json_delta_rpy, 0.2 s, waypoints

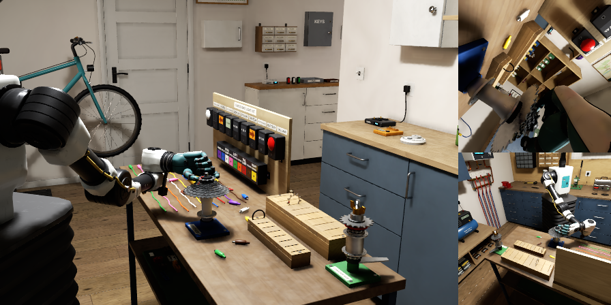R 485 -339 163, -77 -64 1, 64 -77 0, 32, tips 15 14 125, 15 78 126, 6 43 71, -9 41 63, -21 39 57. Base. Camera -752 -785 581, 93 28 -25, 29 -96 1

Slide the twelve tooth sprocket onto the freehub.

{"arm": {"position": {"x": -0.3, "y": -0.5, "z": -2.1}, "rotation": {"roll": 0.1, "pitch": 0.0, "yaw": 0.0}, "grip": 0.29, "thumb": {"thumb_x": 0.2, "thumb_y": 2.4, "thumb_z": -0.2}, "index": {"index_x": 0.2, "index_y": -2.0, "index_z": -0.2}, "middle": {"middle_x": 0.0, "middle_y": 0.0, "middle_z": 0.4}, "ring": {"ring_x": -0.1, "ring_y": 0.1, "ring_z": -0.2}, "little": {"little_x": 0.4, "little_y": 0.0, "little_z": 0.4}}}
